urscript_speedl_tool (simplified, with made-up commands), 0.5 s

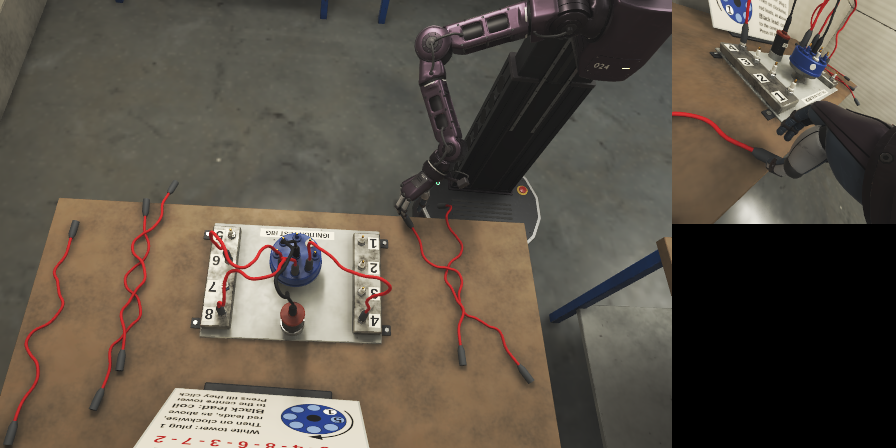R 307 1191 633, 4 96 -26, -92 -6 -39, 34, tips 13 16 104, 20 63 106, 5 63 105, -8 34 56, -18 32 50. Base. Camera 2069, 7 90 44, 100 -8 0

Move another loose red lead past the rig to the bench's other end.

speedl(in_tool([-0.016, -0.003, 0.078, -0.01, 0.00, -0.02]), a=5)
rq_move(147)
set_thumb([0.000, 0.000, 0.000])
set_index([0.000, 0.000, 0.000])
set_middle([0.000, 0.000, 0.000])
set_ring([0.000, 0.000, 0.000])
set_little([0.000, 0.000, 0.000])
set_base([0.000, 0.000, 0.000])
